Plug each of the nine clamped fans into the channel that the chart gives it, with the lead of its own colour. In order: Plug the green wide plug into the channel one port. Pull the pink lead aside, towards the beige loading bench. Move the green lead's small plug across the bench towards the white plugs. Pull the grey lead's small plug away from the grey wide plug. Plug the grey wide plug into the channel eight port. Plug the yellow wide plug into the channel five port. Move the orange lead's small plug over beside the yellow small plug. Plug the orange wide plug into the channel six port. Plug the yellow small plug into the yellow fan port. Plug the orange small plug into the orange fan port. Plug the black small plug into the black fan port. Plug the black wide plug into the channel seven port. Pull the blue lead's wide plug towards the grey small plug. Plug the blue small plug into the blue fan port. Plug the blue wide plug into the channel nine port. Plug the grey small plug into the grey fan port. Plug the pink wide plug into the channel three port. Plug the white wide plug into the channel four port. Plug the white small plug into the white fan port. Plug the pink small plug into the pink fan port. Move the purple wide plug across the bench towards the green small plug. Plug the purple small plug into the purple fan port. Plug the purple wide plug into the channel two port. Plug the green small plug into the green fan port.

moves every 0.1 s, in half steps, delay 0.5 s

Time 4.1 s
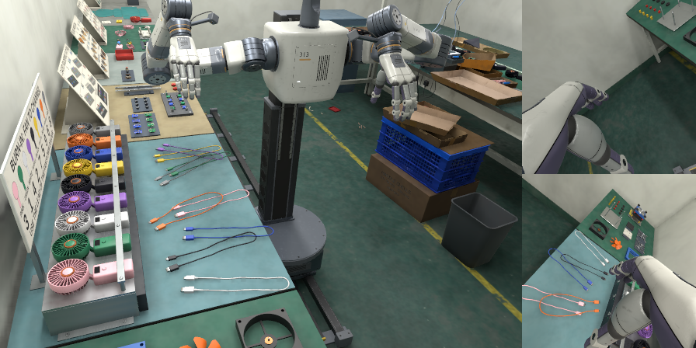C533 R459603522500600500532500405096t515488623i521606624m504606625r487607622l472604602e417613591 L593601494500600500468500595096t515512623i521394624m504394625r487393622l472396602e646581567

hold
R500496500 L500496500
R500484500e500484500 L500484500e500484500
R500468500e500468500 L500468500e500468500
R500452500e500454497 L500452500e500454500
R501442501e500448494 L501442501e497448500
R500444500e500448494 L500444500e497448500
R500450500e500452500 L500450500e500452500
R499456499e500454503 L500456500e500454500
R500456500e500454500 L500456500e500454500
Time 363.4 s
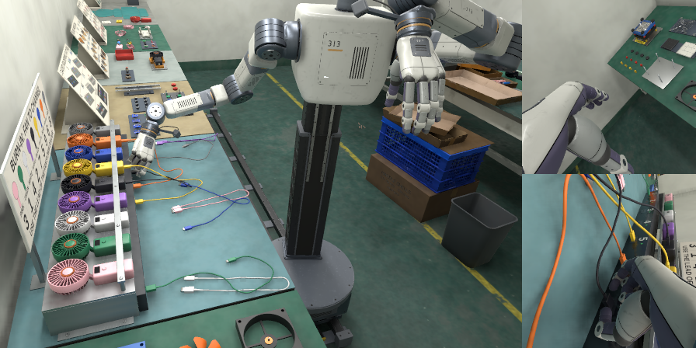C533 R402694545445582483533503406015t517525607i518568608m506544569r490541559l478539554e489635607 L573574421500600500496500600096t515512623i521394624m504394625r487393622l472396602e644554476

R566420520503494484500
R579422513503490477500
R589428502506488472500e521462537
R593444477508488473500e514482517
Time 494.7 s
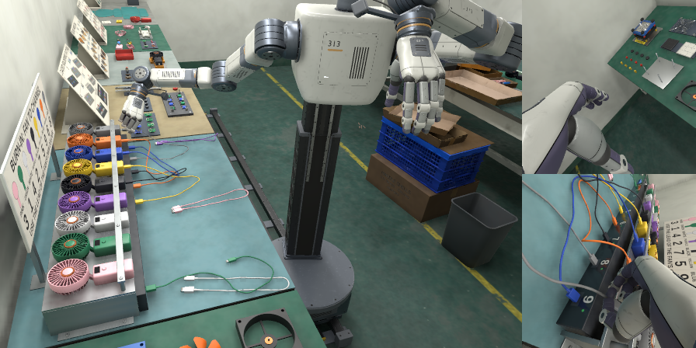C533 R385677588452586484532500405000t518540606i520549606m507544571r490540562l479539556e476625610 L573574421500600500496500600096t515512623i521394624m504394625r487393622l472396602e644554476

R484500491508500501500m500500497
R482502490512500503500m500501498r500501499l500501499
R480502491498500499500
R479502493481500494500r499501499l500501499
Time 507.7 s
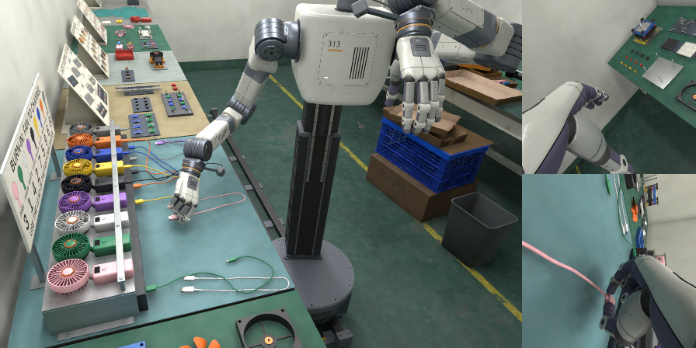C533 R449692478446581476535496407004t515533606i520560608m506545563r490543555l478542551e492648590 L573574421500600500496500600096t515512623i521394624m504394625r487393622l472396602e644554476

R472504490i495491494e481496488
Rt502508496i493495497e493498497
Rt504504497i495496497
Rt503503498i499492495
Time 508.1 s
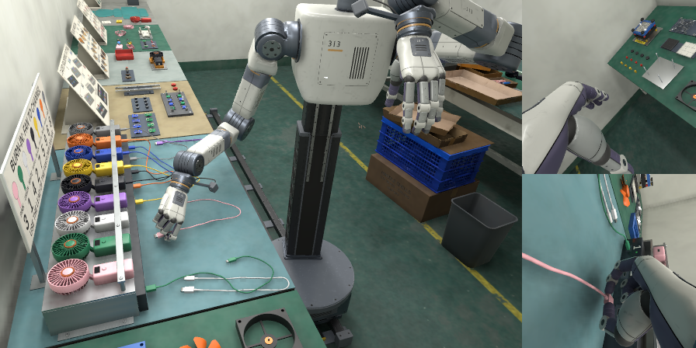C533 R441693462446582479526492404003t514533607i525558608m506545563r490543555l478542551e491654571 L573574421500600500496500600096t515512623i521394624m504394625r487393622l472396602e644554476

hold
hold
hold
R496502498504496500500t500506497i502490495
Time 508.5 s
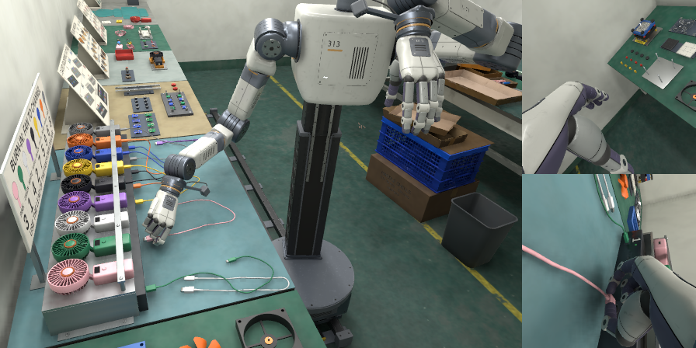C533 R436694459446582479526492404003t513534606i519560608m506545563r490543555l478542551e487654566 L573574421500600500496500600096t515512623i521394624m504394625r487393622l472396602e644554476

R493502497511492500500i502490494
R491500496t500507496
R493500497504496502500i502490494
hold
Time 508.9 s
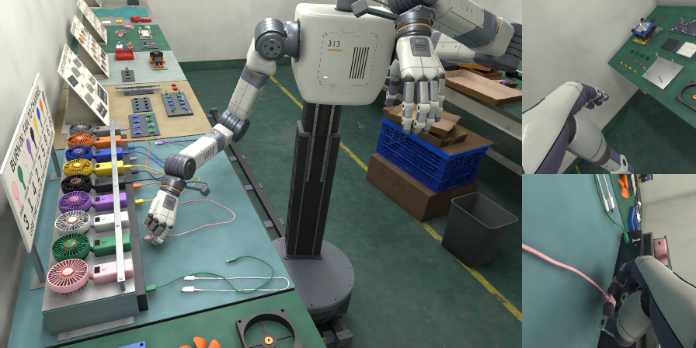C533 R436694459446581479526492404004t515533607i518560608m506545563r490543555l478542551e487654567 L573574421500600500496500600096t515512623i521394624m504394625r487393622l472396602e644554476

hold
hold
hold
R500500500502502496500
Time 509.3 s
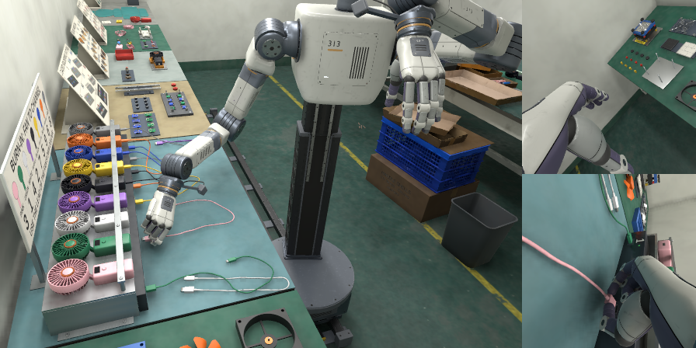C533 R435694459446582481529497404004t514533607i518560608m506545563r490543555l478542551e483653566 L573574421500600500496500600096t515512623i521394624m504394625r487393622l472396602e644554476

R499498497502504496500
R497498497502504496500
hold
R496500500
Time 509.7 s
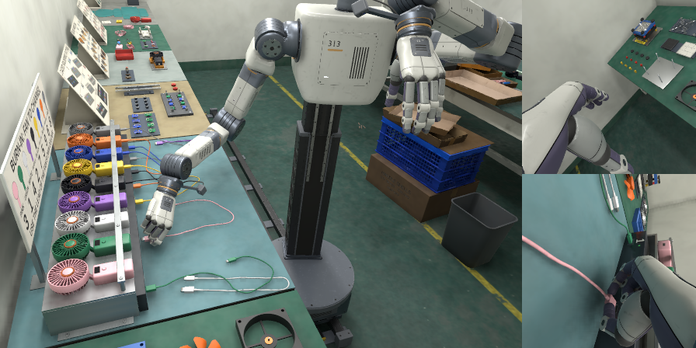C533 R434694459446582481530497405004t514533606i518560608m506545563r490543555l478542551e483652566 L573574421500600500496500600096t515512623i521394624m504394625r487393622l472396602e644554476

R496500500
R496500498
R496500498
R496500500
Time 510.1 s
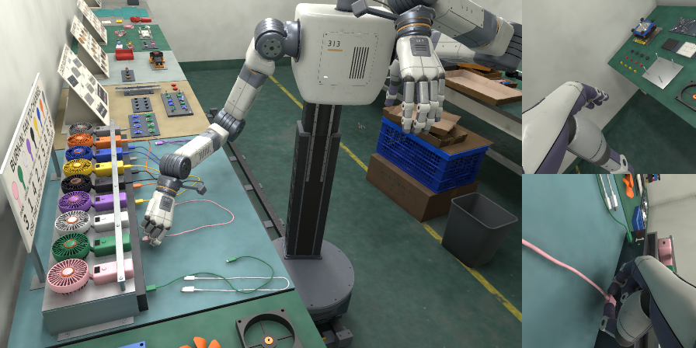C533 R434694459448583482528497404004t514533606i518560608m506545563r490543555l478542551e483653564 L573574421500600500496500600096t515512623i521394624m504394625r487393622l472396602e644554476

R493502501
Rt501509495i503488492
R494502499t501511494i503486491
R494500499t501513493i502485490
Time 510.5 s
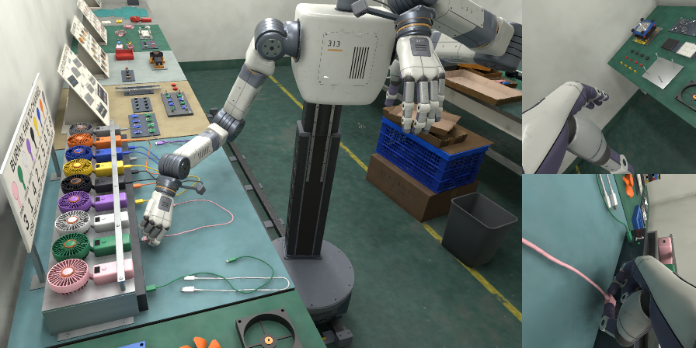C533 R434694458448583482528497404004t514533606i518560608m506545563r490543555l478542551e482652564 L573574421500600500496500600096t515512623i521394624m504394625r487393622l472396602e644554476

R495500498t501515492i501484490
Rt501517491i502482488
R494502499i502481487
Rt502517490i503481487
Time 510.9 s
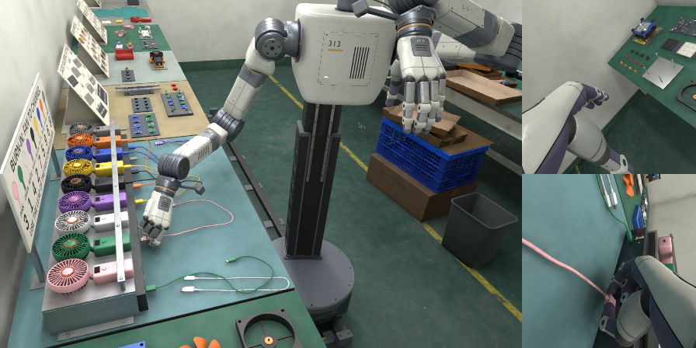C533 R433694459448583482528497404004t515533606i521559607m506545563r490543555l478542551e482652564 L573574421500600500496500600096t515512623i521394624m504394625r487393622l472396602e644554476

hold
hold
R493500497497504501500t502518490i503480486
R491498496495506502500i504479485
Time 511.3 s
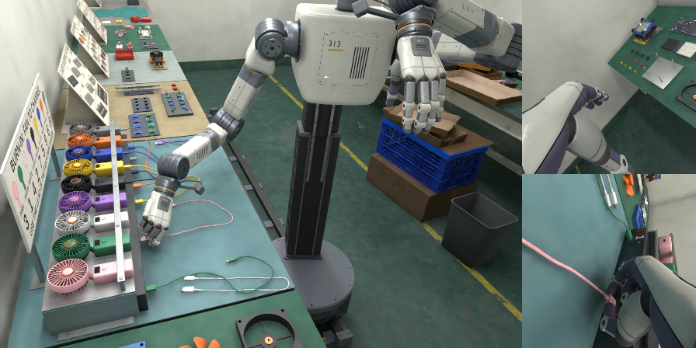C533 R433694458448583483528497404004t514533606i519559607m506545563r490543555l478542551e482652564 L573574421500600500496500600096t515512623i521394624m504394625r487393622l472396602e644554476

R490498498493500501500
R489500500493492501500
R487500499495498502500
R489500495497510503500
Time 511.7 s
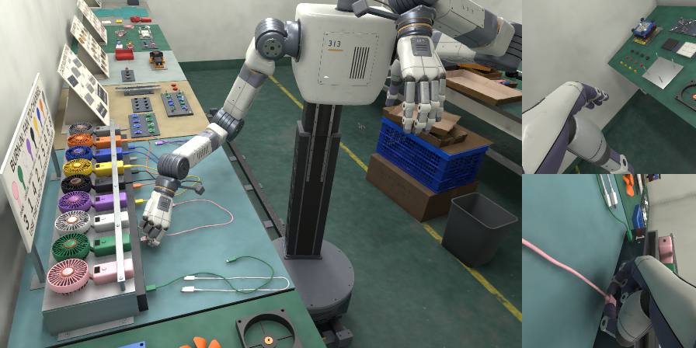C533 R433694458448583482528497404004t513533606i519559607m506545563r490543555l478542551e482652564 L573574421500600500496500600096t515512623i521394624m504394625r487393622l472396602e644554476

R488500497498502504500
R485500500498488504500
R485500500498496504500
R485500495497512503500
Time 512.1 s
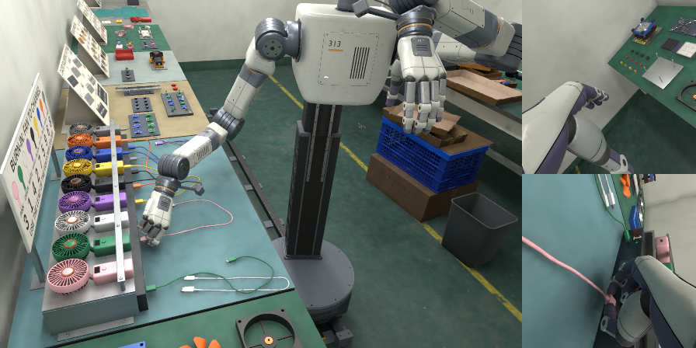C533 R433694458447582479529494404004t513533606i519559607m506545563r490543555l478542551e482652565 L573574421500600500496500600096t515512623i521394624m504394625r487393622l472396602e644554476

R485500495499506502500
R483500499501490503500t501518490
R481500498499496502500
R483500495498510499500
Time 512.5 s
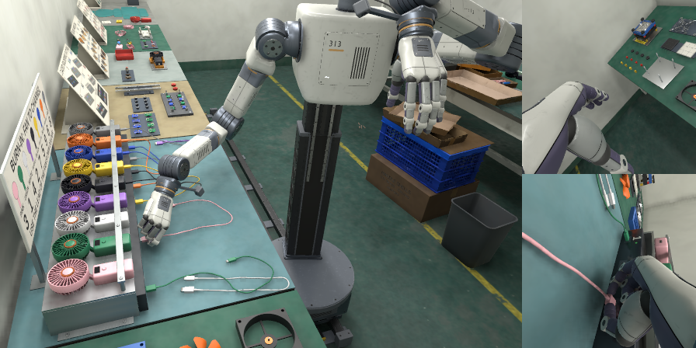C533 R432694458446581477531493405004t513533606i519559607m506545563r490543555l478542551e481652566 L574574421500600500496500600096t515512623i521394624m504394625r487393622l472396602e644554476

R485502495500506500500
R485500500502490501500
R484500497499496502500
R483502495500512500500
